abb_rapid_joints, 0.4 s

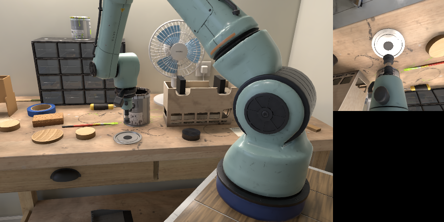R joints -2 42 -10 110 14 30 28, 751 -182 65, 0 0 -100, 72 70 0, 40. Camera 172 397 423, 54 -76 -36, -81 -59 3
MoveAbsJ [-1.5,41.6,-10.2,109.8,13.6,29.8,27.7], vmax, fine, tool0;
g_MoveTo 40.0;

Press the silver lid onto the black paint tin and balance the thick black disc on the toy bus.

MoveAbsJ [-0.2,47.6,-8.3,108.9,14.9,24.5,26.6], vmax, fine, tool0;
g_MoveTo 0.0;
